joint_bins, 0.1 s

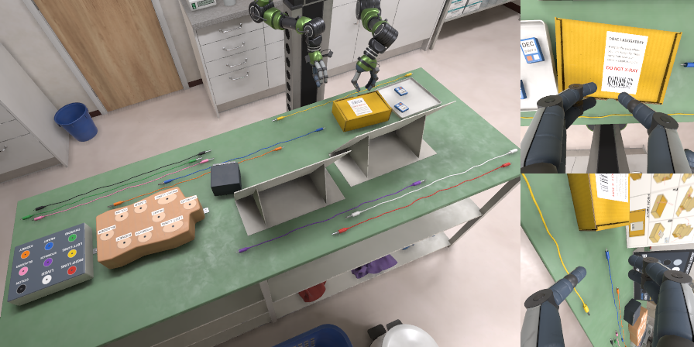R joints -22 -31 131 -4 -92 28, 366 -169 155, 74 -9 -67, 67 -8 74, 60, tips 0 -39 145, 12 38 146, -12 38 147. L joints -22 3 103 36 -85 106, 477 -6 140, 16 -2 -99, -12 -99 0, 30, tips 0 24 146, 12 -23 147, -12 -23 147. Torso joints 787. Base. Camera 1401 -784 1078, -57 14 -81, 36 93 -9

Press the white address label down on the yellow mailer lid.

128 128 128 128 128 128 120 128 128 128 128 128 128 128 128 128 139 125 141 131 117 123 62 128 128 128 128 128 128 128 128 128 128 128 128 128
